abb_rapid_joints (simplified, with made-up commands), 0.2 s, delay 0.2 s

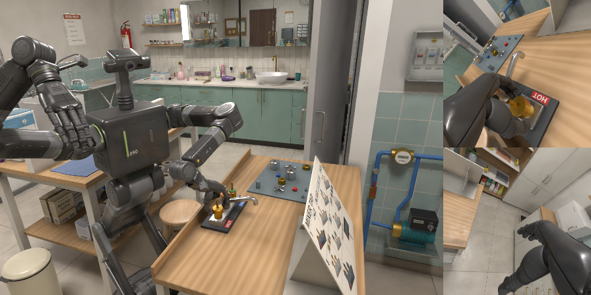R joints 139 65 -83 100 -82 106 -144, 369 -343 464, 0 0 -100, 100 0 0, 96, tips 15 -12 123, 21 106 124, 4 106 125, -13 107 122, -28 104 102. L joints 100 6 -112 95 86 -108 164, 425 70 74, 3 7 -100, -21 -98 -7, 50, tips 15 -15 125, 23 -80 126, 6 -79 126, -10 -40 66, -21 -39 59. Torso joints 327. Base. Camera 1116 -592 703, -65 66 -37, 72 69 -4
T_ROB_R: MoveAbsJ [139.1,65.0,-83.1,100.1,-82.2,105.8,-143.6], v10, fine, tool0;
T_ROB_R: g_MoveTo 96.0;
T_ROB_R: Set_thumb [15.0,-12.0,123.1];
T_ROB_R: Set_index [21.1,105.6,124.2];
T_ROB_R: Set_middle [4.0,106.3,125.3];
T_ROB_R: Set_ring [-12.5,106.7,121.6];
T_ROB_R: Set_little [-28.1,104.4,102.2];
T_ROB_L: MoveAbsJ [100.1,6.2,-112.3,94.9,85.8,-107.5,164.2], v10, fine, tool0;
T_ROB_L: g_MoveTo 49.8;
T_ROB_L: Set_thumb [15.4,-14.6,124.6];
T_ROB_L: Set_index [23.2,-79.5,125.5];
T_ROB_L: Set_middle [6.4,-79.3,125.7];
T_ROB_L: Set_ring [-9.8,-40.4,66.1];
T_ROB_L: Set_little [-21.4,-38.9,59.5];
Set_torso [327.1];
Set_base [0.0,0.0,0.0];

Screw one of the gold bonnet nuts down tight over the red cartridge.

T_ROB_R: MoveAbsJ [139.0,65.1,-83.1,100.1,-82.2,105.7,-143.7], v10, fine, tool0;
T_ROB_L: MoveAbsJ [100.0,6.8,-112.1,95.1,85.7,-107.0,163.2], v20, fine, tool0;
T_ROB_L: g_MoveTo 36.8;
T_ROB_L: Set_thumb [15.4,-23.1,124.5];
T_ROB_L: Set_index [24.2,-71.0,125.5];
T_ROB_L: Set_middle [6.4,-71.7,125.7];
T_ROB_L: Set_ring [-9.9,-40.4,65.9];
T_ROB_L: Set_little [-20.9,-39.0,59.3];
